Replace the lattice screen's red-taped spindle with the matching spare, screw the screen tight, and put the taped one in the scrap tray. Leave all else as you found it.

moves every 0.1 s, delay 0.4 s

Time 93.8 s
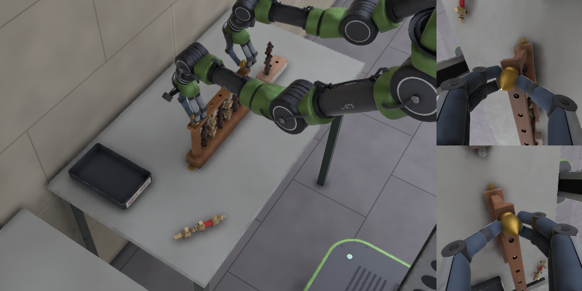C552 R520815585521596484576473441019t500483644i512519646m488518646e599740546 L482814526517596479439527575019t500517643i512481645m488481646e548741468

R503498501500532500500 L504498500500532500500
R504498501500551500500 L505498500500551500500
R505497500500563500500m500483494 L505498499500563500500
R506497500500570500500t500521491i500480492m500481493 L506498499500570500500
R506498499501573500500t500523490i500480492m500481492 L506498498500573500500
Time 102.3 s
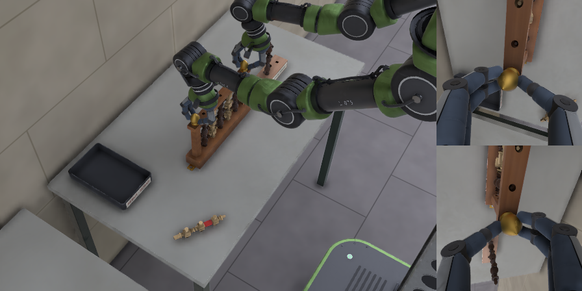C552 R522815584477596515417473549018t500483643i512519646m488518646e596736547 L483815525482596521566527430019t500518644i512483646m488482646e546737470

R496498500500573502500 L497498501500573501500
R496498501500571502500t500527487i500474488m500476489 L497498502500573501500t500477489i500520492m500521491
R497498501500563502500 L498497502500573501500
R498498502500552502500 L499497503501573501500
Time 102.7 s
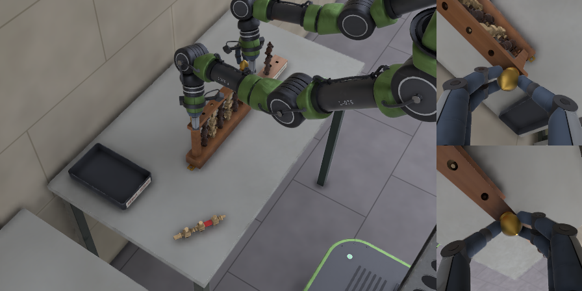C552 R521815583497596527484473595018t500483643i512519646m488518646e596736548 L483815525504596527486527405019t500518644i512483646m488482646e547738470

R499498501500533502500 L500498503501573501500
L500498504501572501500
R500498500501505501500 L501498503500564501500
L501498503500552501500t500482493i500515494m500516494
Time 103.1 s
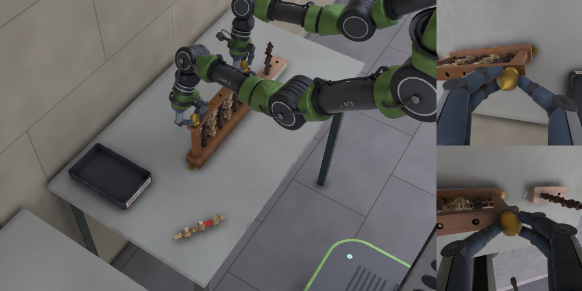C552 R520815583519596519564473572019t500483643i512519646m488518646e598738547 L482815525525596511412527460019t500518644i512483646m488482646e548739470

L501498502501533500500t500494498i500505498m500506498
L501498501501515500500t500501500i500499500m500499500
L501498499501492500500t500502500i500499500m500498500
L501498498500472499500t500504500i500498500m500498500
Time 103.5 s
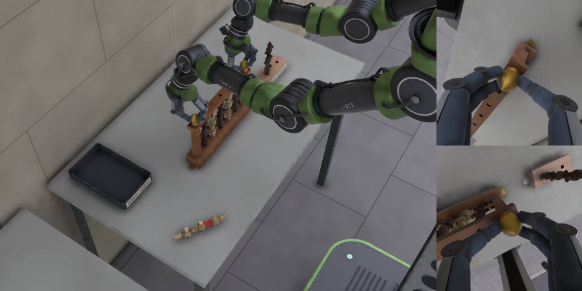C552 R520815583521596517574473562019t500483643i512519646m488518646e598739547 L482815526525596492408527528019t500518644i512483646m488482646e548740469

Rt500526487i500475488m500477489 L502498497500453499500t500505500i500497499m500497499
L502499496500441499500t500508501i500492500m500492500
L502500495500434500500i500491499
L502500495499432500500t500505501i500494500m500495500
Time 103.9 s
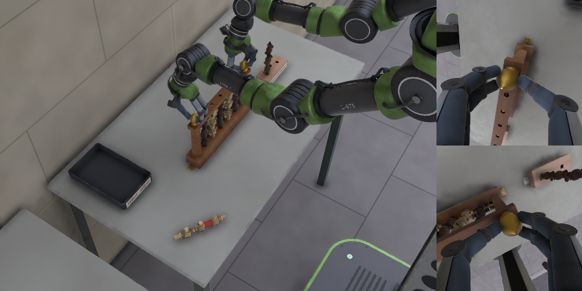C552 R520815583520596517574473562019t500483643i512519646m488518646e598739547 L482815526524597489412526540024t500520644i512479647m488479647e548740469

L502499495499432500500i500498500
L503499496499432500500
L503499497499432500500
L504499498499433500500
